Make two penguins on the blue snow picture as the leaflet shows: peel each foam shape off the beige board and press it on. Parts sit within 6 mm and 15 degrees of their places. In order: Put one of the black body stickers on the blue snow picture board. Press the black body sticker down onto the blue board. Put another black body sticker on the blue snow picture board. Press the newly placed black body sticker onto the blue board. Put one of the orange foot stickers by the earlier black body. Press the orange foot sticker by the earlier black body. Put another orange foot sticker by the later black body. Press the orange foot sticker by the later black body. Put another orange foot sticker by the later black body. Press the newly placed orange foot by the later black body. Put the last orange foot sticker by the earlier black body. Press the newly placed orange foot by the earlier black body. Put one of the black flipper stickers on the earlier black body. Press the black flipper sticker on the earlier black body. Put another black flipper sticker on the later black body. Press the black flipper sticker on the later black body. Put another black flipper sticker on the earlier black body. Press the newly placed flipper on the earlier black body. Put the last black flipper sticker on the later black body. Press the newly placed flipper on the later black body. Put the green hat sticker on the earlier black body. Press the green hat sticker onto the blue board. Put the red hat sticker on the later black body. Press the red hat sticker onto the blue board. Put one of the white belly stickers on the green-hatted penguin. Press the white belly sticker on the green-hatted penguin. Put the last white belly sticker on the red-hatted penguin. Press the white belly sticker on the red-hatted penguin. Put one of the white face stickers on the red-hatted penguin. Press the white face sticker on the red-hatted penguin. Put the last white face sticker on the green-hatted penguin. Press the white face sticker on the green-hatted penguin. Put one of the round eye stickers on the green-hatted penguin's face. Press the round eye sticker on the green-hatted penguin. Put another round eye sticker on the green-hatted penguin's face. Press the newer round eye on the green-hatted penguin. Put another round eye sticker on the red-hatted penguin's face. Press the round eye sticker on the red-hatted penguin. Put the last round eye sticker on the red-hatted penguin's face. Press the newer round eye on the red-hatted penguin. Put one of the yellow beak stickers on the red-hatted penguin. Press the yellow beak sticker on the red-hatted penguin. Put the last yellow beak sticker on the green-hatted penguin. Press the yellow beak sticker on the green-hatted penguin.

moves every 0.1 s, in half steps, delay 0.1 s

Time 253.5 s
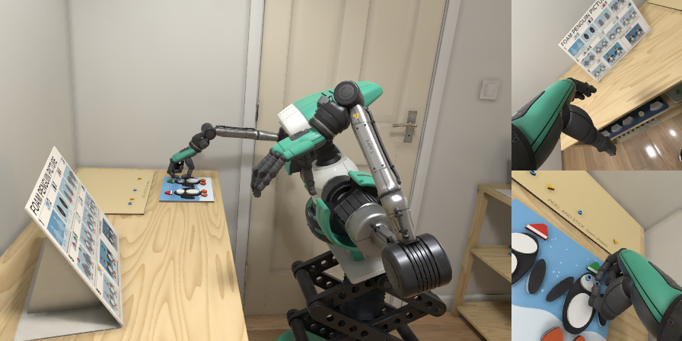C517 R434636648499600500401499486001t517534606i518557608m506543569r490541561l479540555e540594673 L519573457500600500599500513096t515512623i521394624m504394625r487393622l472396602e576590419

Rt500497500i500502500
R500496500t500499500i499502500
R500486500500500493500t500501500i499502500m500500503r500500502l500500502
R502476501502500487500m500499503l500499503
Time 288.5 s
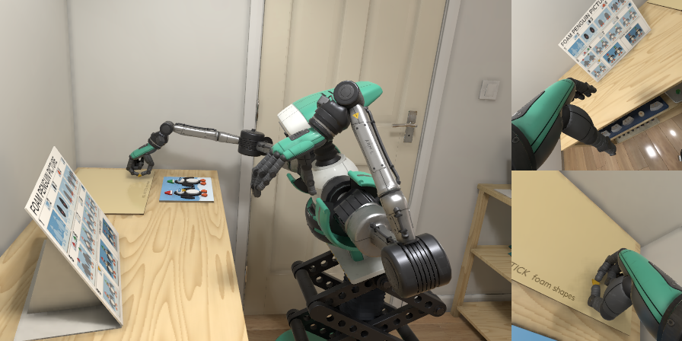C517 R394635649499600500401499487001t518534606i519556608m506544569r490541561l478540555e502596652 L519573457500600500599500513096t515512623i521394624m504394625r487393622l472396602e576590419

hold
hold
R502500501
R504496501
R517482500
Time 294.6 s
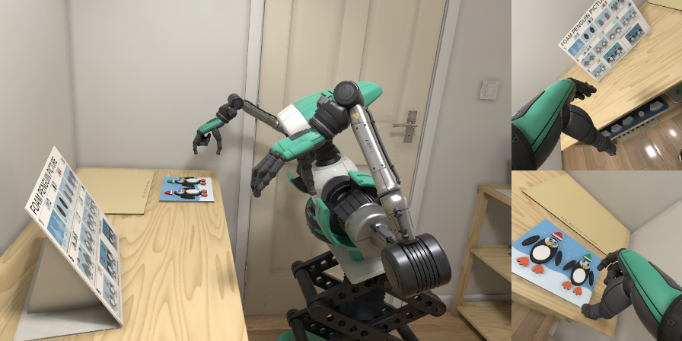C517 R459606650500600500401500485048t515504624i515589624m506544574r490541566l479539560e555596674 L519573457500600500599500513096t515512623i521394624m504394625r487393622l472396602e576590419

hold
hold
hold
hold
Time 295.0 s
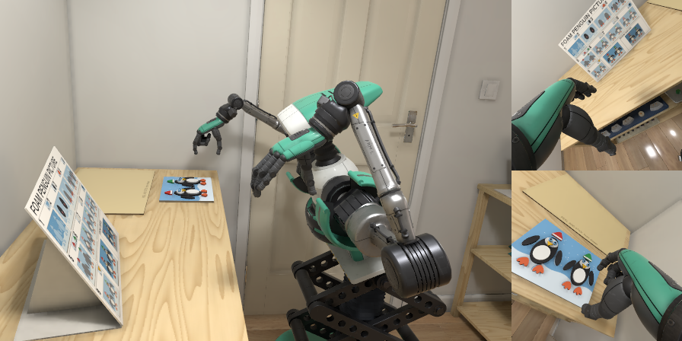C517 R459606650501600500401501485048t515504624i515589624m506544574r490541566l479539560e555596674 L519573457500600500599500513096t515512623i521394624m504394625r487393622l472396602e576590419

hold
hold
hold
hold
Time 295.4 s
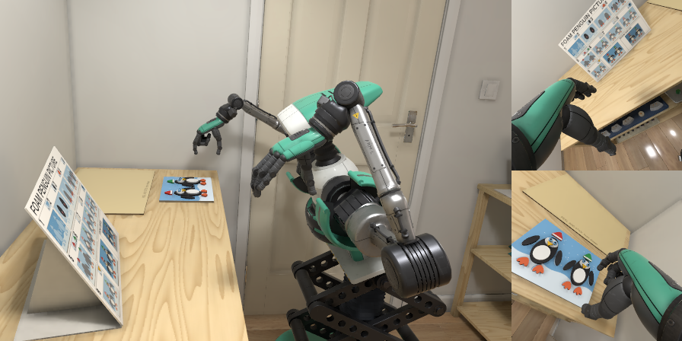C517 R459606650501600500401501485048t515504624i515589624m506544574r490541566l479539560e555596674 L519573457500600500599500513096t515512623i521394624m504394625r487393622l472396602e576590419

done
